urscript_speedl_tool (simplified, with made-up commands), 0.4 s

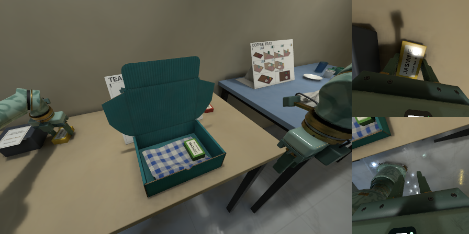R 272 297 191, -2 100 5, 94 0 34, 34. L -531 449 454, -6 98 20, 97 1 22, 56. Base. Head 0 38. Camera 472, 0 61 79, 100 0 0

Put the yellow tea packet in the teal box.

right: speedl(in_tool([0.000, 0.000, 0.000, 0.00, 0.00, 0.00]), a=5)
right: rq_move(177)
left: speedl(in_tool([0.000, 0.000, 0.002, 0.00, 0.00, 0.00]), a=5)
left: rq_move(133)
set_base([0.000, 0.000, 0.000])
set_head([0.00, 0.00])
